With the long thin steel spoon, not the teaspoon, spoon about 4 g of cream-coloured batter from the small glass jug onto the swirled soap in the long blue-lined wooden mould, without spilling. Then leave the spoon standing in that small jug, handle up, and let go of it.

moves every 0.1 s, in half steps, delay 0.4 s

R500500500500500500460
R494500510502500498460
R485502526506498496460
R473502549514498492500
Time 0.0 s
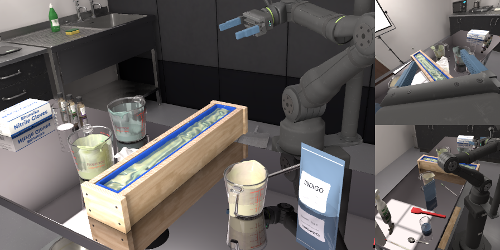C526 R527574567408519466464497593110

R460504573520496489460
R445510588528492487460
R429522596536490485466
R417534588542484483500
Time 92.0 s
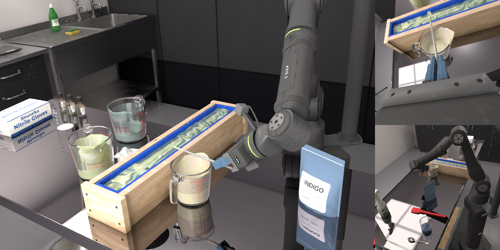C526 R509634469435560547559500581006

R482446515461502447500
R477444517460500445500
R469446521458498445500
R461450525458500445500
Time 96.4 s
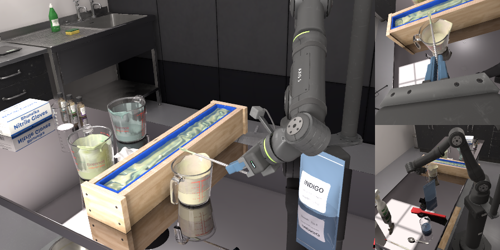C526 R519633461435560548559500581006

hold
hold
hold
hold
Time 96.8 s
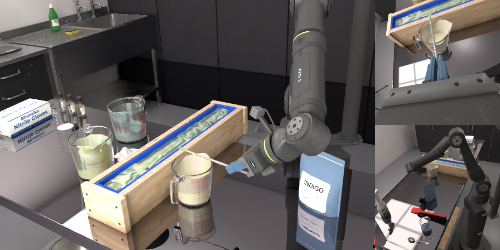C526 R519633461435560548559500581006

hold
hold
hold
hold
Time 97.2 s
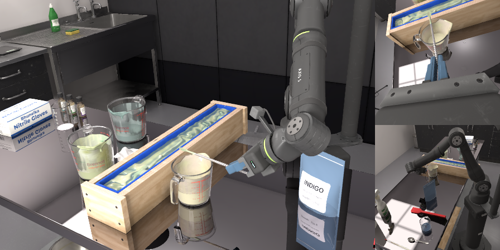C526 R519633461435560548559500581006

hold
R496500504
R490500508
R479500517
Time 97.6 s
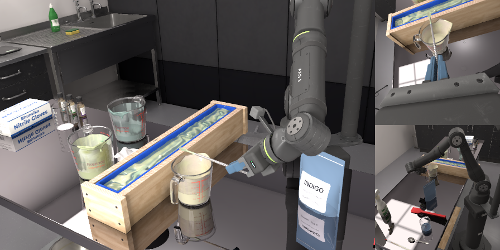C526 R519633461435560548559500581006

R469502525
R457502533
R449504539
R447506543
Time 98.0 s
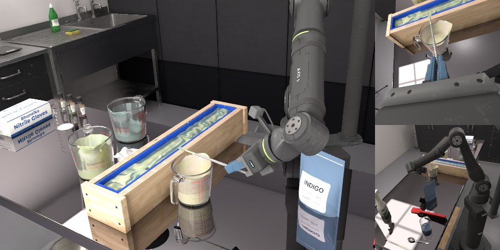C526 R518633462435560548559500581006

R449504541496500498500
R461484531486500484500
R471462523475500465500
R479450517465500453500
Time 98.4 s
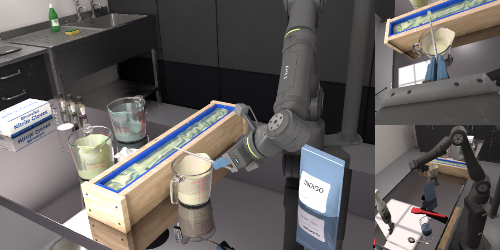C526 R509634468436560548559500581006

R480444515461500447500
R475444517460500445500
R469446521458500445500
R465452525459500447500
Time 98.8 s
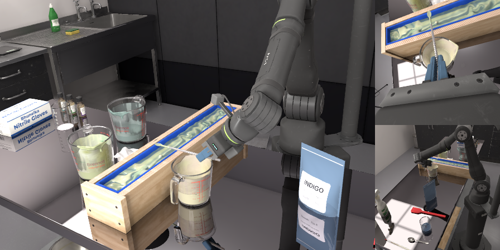C526 R500631475444572541559500581006

R461456527463500451500
R475474517477498469500
R492492506
hold
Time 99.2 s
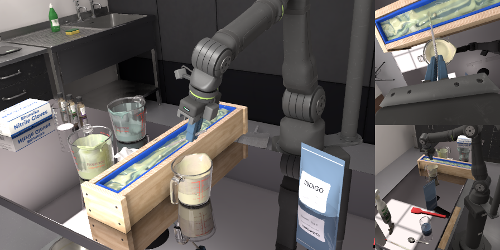C526 R495619479479597515559500581006

R500498500
R504482498
R512468490
R541468469
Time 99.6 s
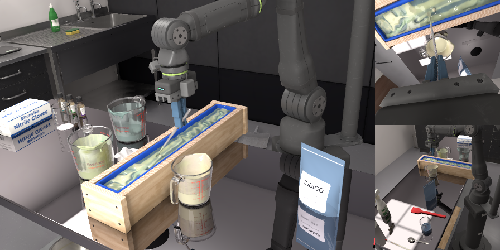C526 R490613483503600497559501581006

R568476448500502498500
R588488432
R588506432498500496500
R557540456490500486500
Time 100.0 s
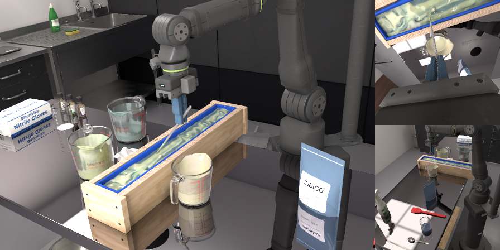C526 R491610482502600498559501581006

R518572485483500477500
R496584502483500477500
R490576508487500482500
R490558508490500488500
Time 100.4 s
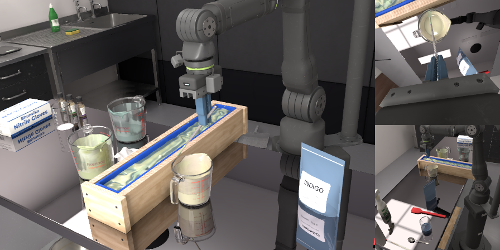C526 R508607469503600497559500581006

R494542506494500492500
R498522502496500496500
R500512500504500504500
R508518492525500535500
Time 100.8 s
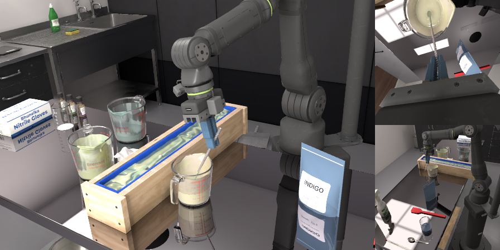C526 R509623468519597487559500581006

R521530481550500565500
R537522469562500584500
R543512463565500590500
R535524473565498592500
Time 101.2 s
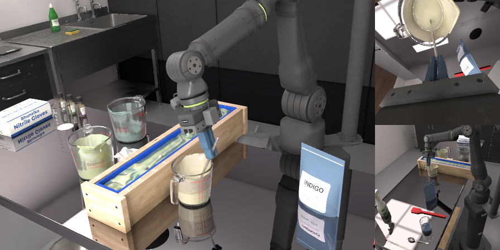C526 R509629469521597485559500581006

R518534487562498586500
R512504492536498555500
R512470492
R506468498
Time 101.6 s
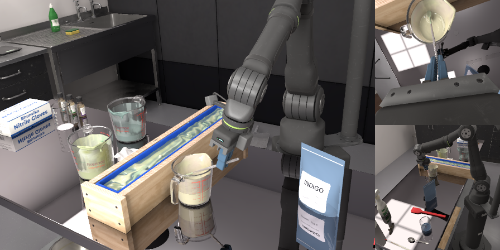C526 R515634463467591526559499580006

hold
hold
R500500500
hold
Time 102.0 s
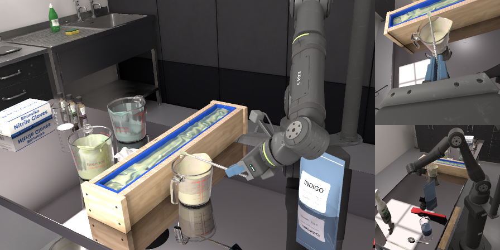C526 R519635461435560547559500581006

hold
hold
hold
hold
